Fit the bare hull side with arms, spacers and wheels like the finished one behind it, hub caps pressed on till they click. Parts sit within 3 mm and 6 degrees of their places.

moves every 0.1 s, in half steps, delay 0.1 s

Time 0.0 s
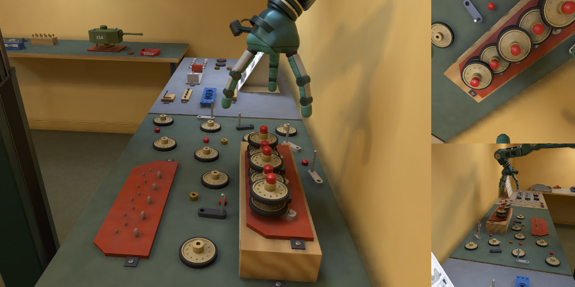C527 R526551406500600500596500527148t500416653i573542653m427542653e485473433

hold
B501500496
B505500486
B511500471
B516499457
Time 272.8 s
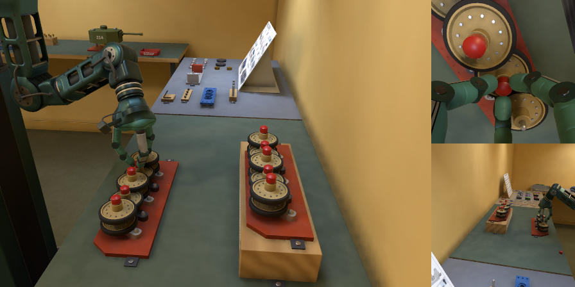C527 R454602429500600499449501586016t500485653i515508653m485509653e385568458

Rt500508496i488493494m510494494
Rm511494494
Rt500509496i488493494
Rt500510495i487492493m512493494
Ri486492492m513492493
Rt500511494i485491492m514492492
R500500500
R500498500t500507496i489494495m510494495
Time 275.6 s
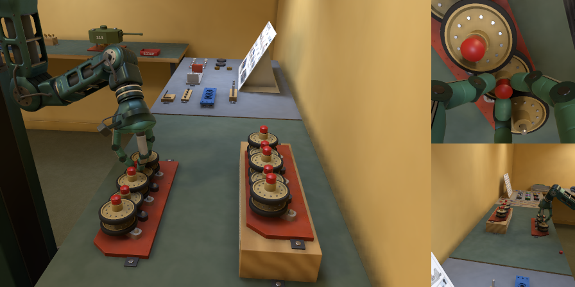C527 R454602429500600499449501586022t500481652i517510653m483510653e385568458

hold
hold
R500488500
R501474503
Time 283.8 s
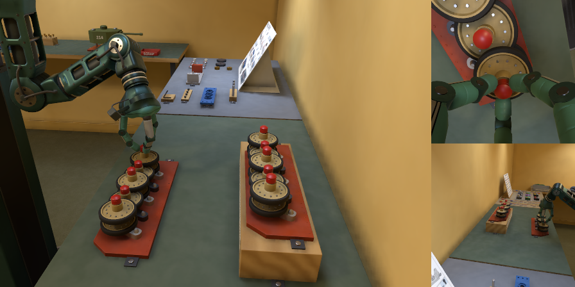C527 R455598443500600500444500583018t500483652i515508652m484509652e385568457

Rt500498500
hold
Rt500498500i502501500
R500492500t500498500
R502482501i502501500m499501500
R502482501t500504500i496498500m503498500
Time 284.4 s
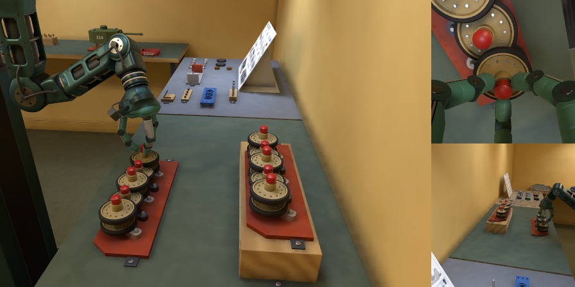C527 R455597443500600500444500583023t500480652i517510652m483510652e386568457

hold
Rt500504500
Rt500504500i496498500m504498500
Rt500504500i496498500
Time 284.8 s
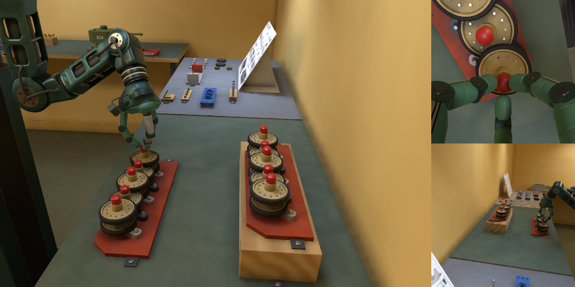C527 R455596443500600500444500583015t500485652i513508652m486508652e386568457

Rt500504500i496498500m504498500
Rt500504500i496497500m504498500
Rt500504500i500500499m504498500
R500504500t500502499i496497498m503498498
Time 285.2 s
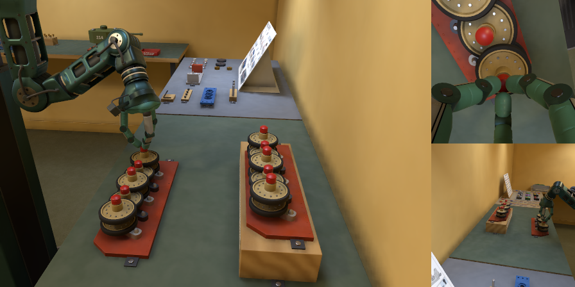C527 R455596443500600500444500583007t500489653i510506653m490506653e386568457

R500510500t500504497i492495495m507496496
R500516500
R500520500
R500526500
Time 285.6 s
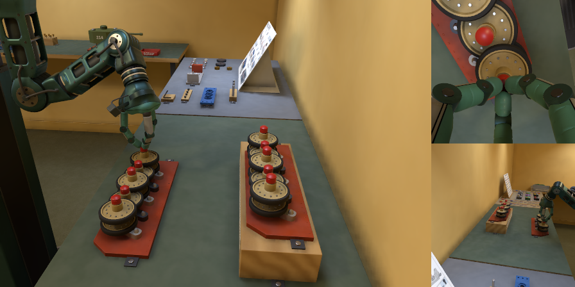C527 R455596443501600500444501583005t500490651i510506652m490506652e386568457

R502530501
R502532501m506497497
hold
hold
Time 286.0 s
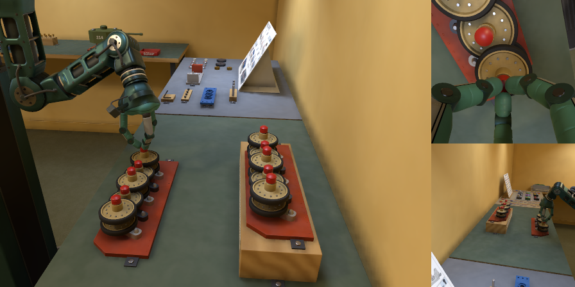C527 R455597443502600500444501583006t500490651i510506651m490506651e386568457

hold
R502514501t500502500i496498499m503498499
R502500501t500500501i499500500m500500501
R500496500t500499500i501500500m499500500
Rt500498500i502501500m498501500
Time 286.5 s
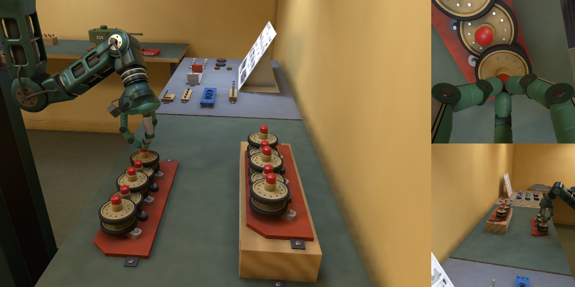C527 R455596443500600500444500583006t500490652i511506652m490506652e386568457

Rt500497499i502501499
R500502500t500497500i503502500m497502500
R500510500t500493500i505503500m495503500
R502516501t500500502i500500502m501499501
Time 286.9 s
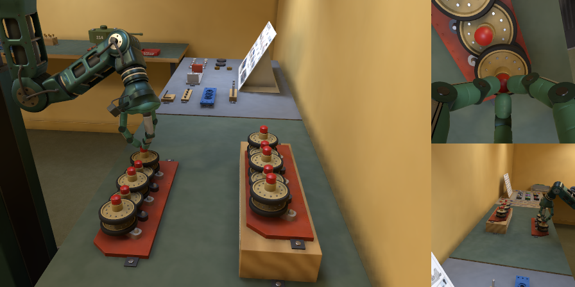C527 R455596443500600500444500583012t500486651i513508651m487507652e386568457

R500514500i498499501
R500508500t500499500i501500500m499500500
Rt500503497i495497496m505497496
Rt500507495i490494493m510494493
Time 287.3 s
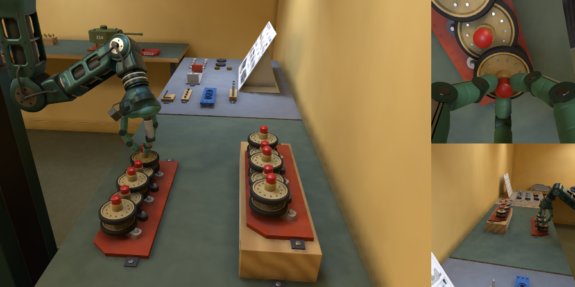C527 R455599443500600500444500583017t500484653i515509652m486508653e385568457

Rt500509495i488493493m512493493
hold
hold
hold
R500496500
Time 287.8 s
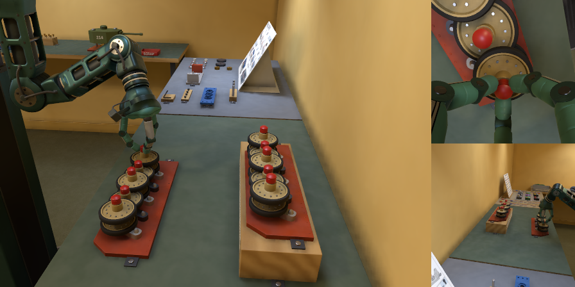C527 R455599443500600500444500583014t500485651i514508651m487508651e385568457

R500494500
R500494500
R500494500
hold
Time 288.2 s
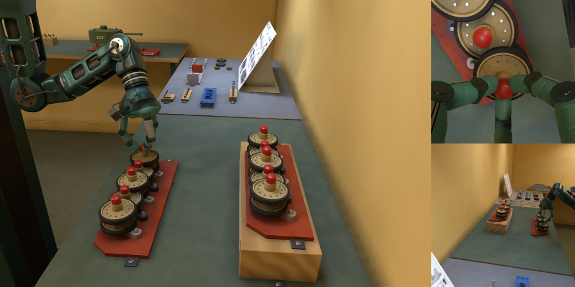C527 R455598443500600500444500583014t500485651i514508651m487508651e385568457

hold
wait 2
R500496500
hold
R500496500
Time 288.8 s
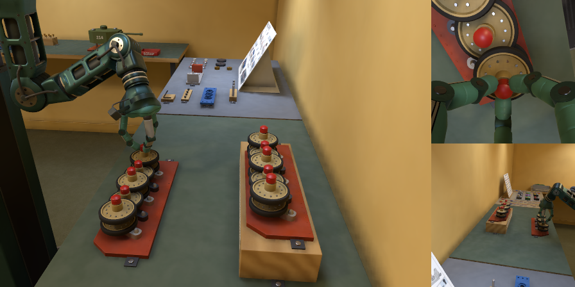C527 R455598443500600500444500583014t500485651i514508651m487508651e385568457

hold
hold
R499500502t500504498i495497497m506497497
R499504502t500501500i499500500m501500500
Rt500499500i501500500m499500500
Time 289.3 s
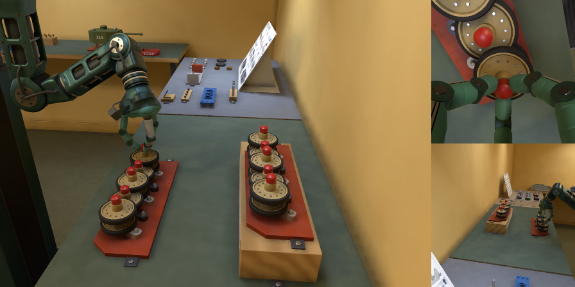C527 R455599444500600500444500583016t500484651i514508651m486508652e385568457

Rt500498500i501501500m499501500
Ri502501499m498501499
Rt500499500
Rt500499500
Rt500498500i501501501m498501501
R500490500t500497500m498501501
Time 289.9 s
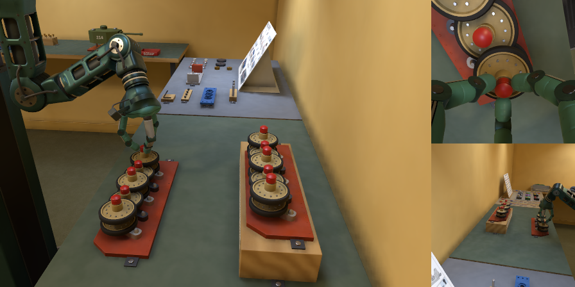C527 R455599444500600500444500583021t500482651i517510651m484509651e385568457

R499476502t500495501i504502501m495503501
R497452509500496500500t500490501i508505501m491505501
R494434523499490502500t500488501i511506501m489506501
R488432543499482502500
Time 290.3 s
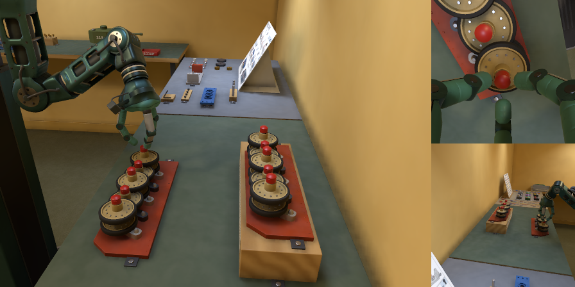C527 R455591445501600500442500581036t500473652i522513652m478513652e389568458

R484444560500476500500
R482466566500472500500
R481488561501472503500
R486498544501480503500
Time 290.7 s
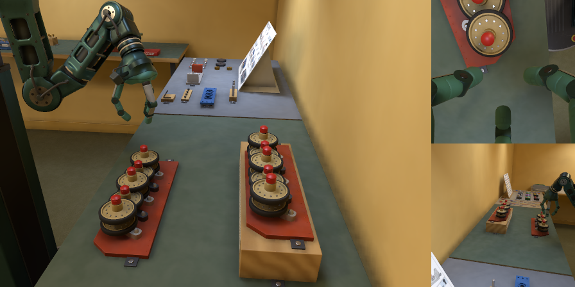C527 R451581458501600499428501569049t500467653i529517653m471516653e391568458

R493500525502488501500
R498500510
hold
R500500500500500500500
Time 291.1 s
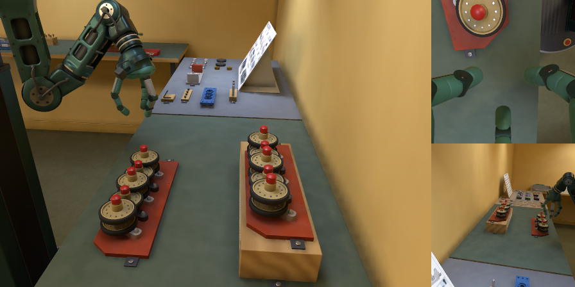C527 R450580463500600500422500563050t500467653i529517653m471517653e391568458

R500500500
hold
hold
hold
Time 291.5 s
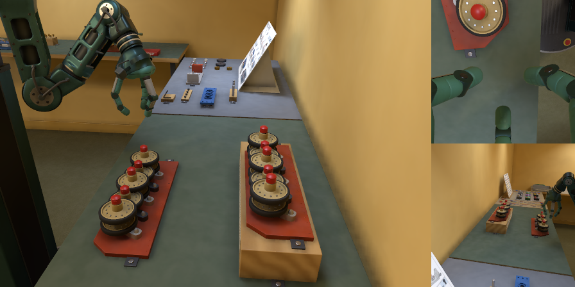C527 R450580463500600500422500563050t500467653i529517653m471517653e391568458

hold
hold
hold
hold
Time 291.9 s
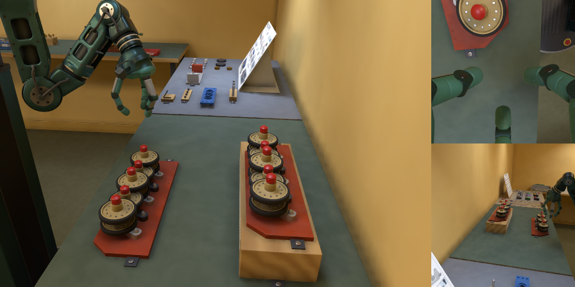C527 R450580463500600500422500563050t500467653i529517653m471517653e391568458

done
